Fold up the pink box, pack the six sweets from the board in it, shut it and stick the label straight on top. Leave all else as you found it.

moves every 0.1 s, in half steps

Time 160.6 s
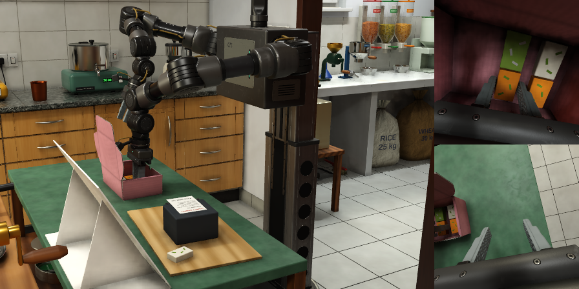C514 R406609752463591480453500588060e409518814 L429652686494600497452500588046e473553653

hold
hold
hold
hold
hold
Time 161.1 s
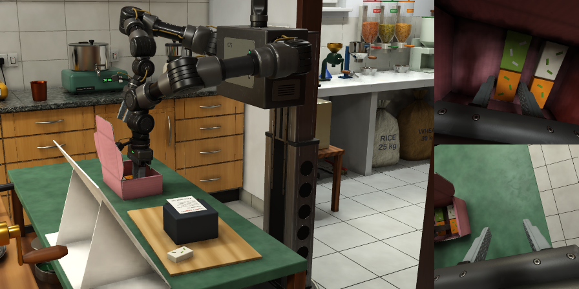C514 R406609752463591480453500588060e409518814 L429652686493600497452500588044e473553653

L505460502500496500500
L508422504498490501500
L508412499494480502500
Re500500500 L510432492492470501500e499448498
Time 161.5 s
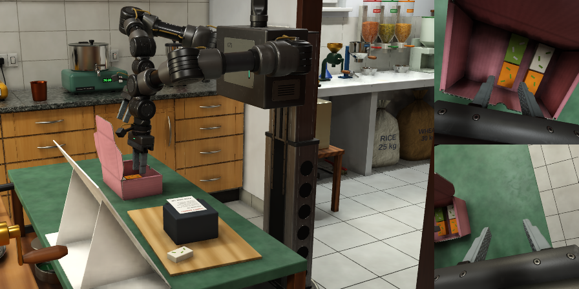C514 R406609752463591480453500588060e409518814 L431638686493600493444502583044e473545651

L517452475492462503500e504450494
L524468460492460503500e509454482
L533484448492460503500e514468472
L536492445492462503500e513474476
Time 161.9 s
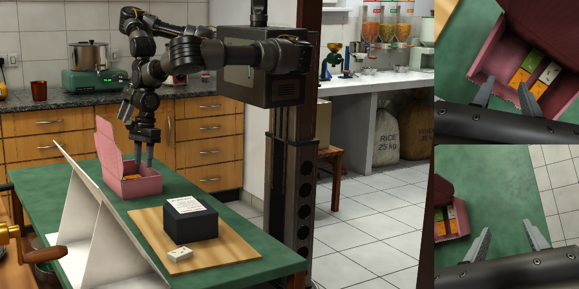C514 R406609752463591480453500588060e409518814 L436633678494599486423504564044e475537648

L538496445490462501500e514480474
L538498445490462501510e514488474
L537498447492460503500e515480476
L537498447492462503500e514480478
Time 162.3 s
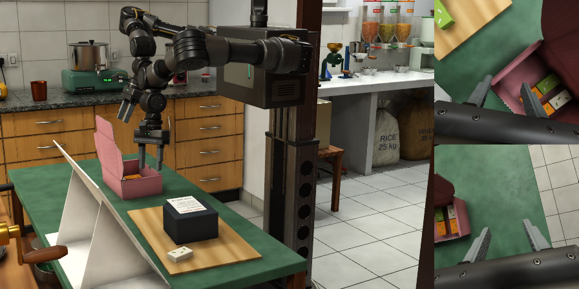C514 R406609752463591480453500588060e409518814 L443632667496598479408505540054e478533642

L539498446492462503500e515490476
L538498445491462503500e516496473
L538500445491460503500e517492475
L537498447492462503500e515480482
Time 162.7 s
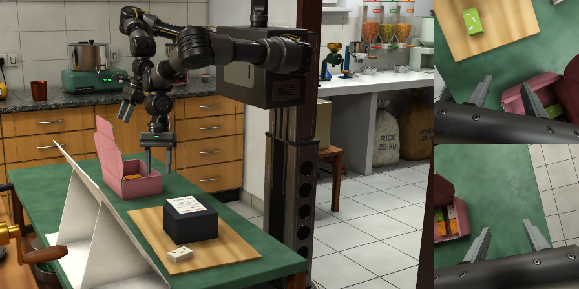C514 R406609752463591480453500588060e409518814 L451632655501596473401504513054e481531637

L539498446492462503500e516482480
L539498446492462503500
L539498448492462501500
L539498446492460501500
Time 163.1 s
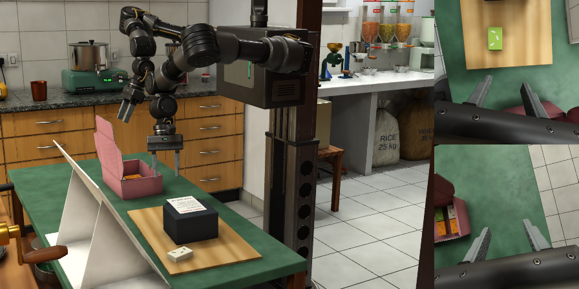C514 R406609752463591480453500588060e409518815 L459631644507595468401503485054e485529632

L538498445491462503500
L541500441492468503500
L552498429496480501500
L557498421498492501500e556492443
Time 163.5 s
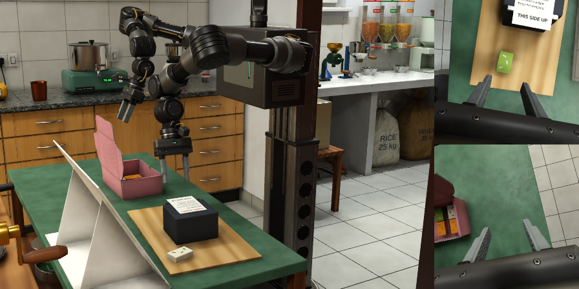C514 R406609752463591480453500588060e409518815 L468631631512593466406500466054e492529623

L541498441
hold
hold
hold
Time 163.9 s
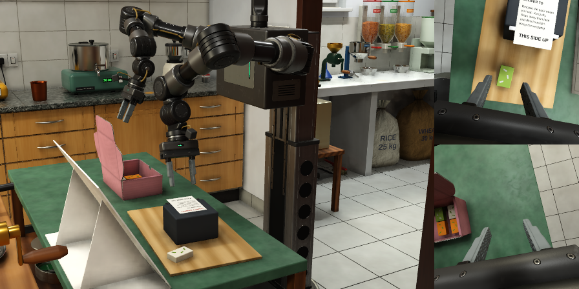C514 R406609752463591480453500588060e409518814 L472631626512593466406500466054e497528618

hold
hold
hold
L501500497
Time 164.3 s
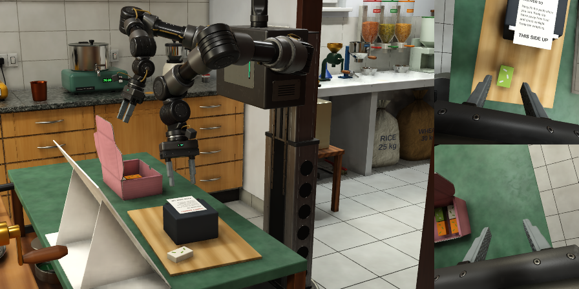C514 R406609752463591480453500588060e409518814 L472631626512593466406500466054e497528618

hold
hold
hold
hold
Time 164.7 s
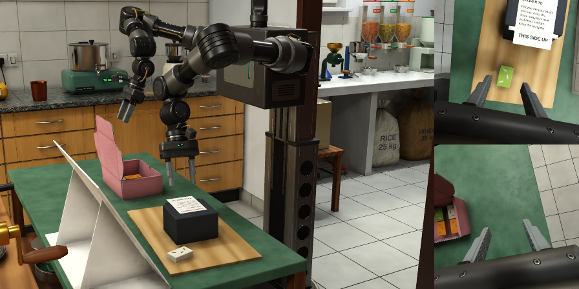C514 R406609752463591480453500588060e409518814 L472631626512593466406500466054e497528618

L502534499
L501568502
L501578502500502500500
L498564501500502500500
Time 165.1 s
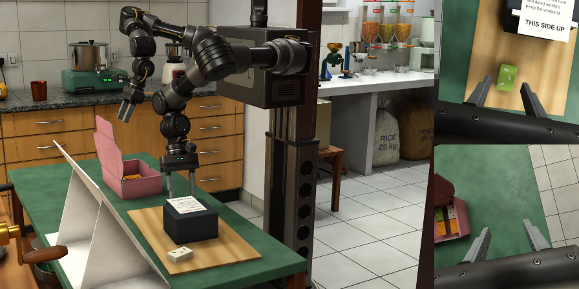C514 R406609752463591480453500588060e409518814 L472643626512593466406500467054e495536618

L500550500
L503538501
L503520501
L500506500
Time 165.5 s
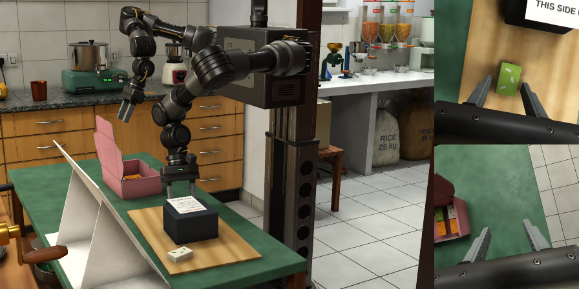C514 R406609752463591480453500588060e409518814 L472650626512593466406500467054e494543619

hold
L500500500500500500477
hold
hold
hold
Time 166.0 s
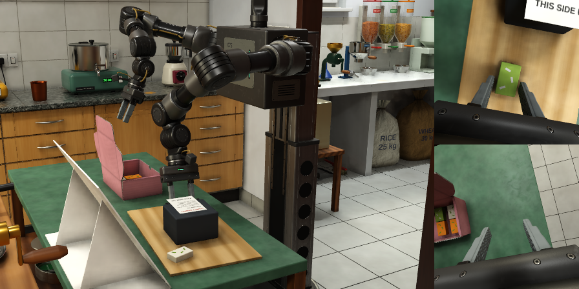C514 R406609752463591480453500588060e409518814 L472650626512593466406500467038e494543619

hold
hold
hold
L500500500500500500495
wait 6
L499500503
hold
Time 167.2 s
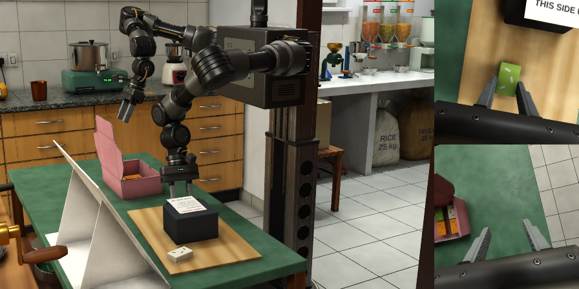C514 R406609752463591480453500588060e409518814 L472650626512593466406500467035e494543619

hold
hold
L500486500e500482500
L500466500
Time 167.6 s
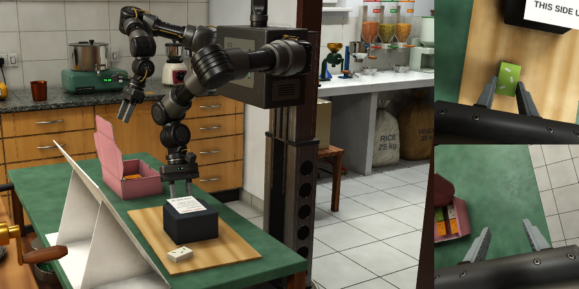C514 R406609752463591480453500588060e409518814 L471648626512593466406500467035e494542620

L497430503
L496404506500502500500
L484404514500512500500
L474426524499524498500
